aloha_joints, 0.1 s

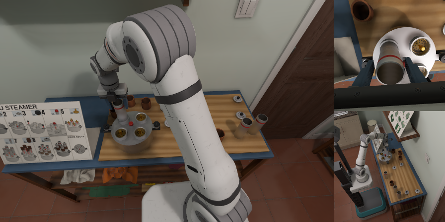R joints -36 29 98 -1 54 39, 502 316 212, 0 -1 -100, -5 -100 1, 60. Torso joints 505. Base. Camera 1 143 752, 64 -6 -77, -10 -100 0
[-0.624, 0.505, 1.710, -0.010, 0.936, 0.677, 0.54, 0.505, 0.000, 0.000, 0.000]

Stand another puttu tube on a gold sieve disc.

[-0.624, 0.450, 1.653, -0.009, 1.048, 0.676, 0.54, 0.506, 0.000, 0.000, 0.000]
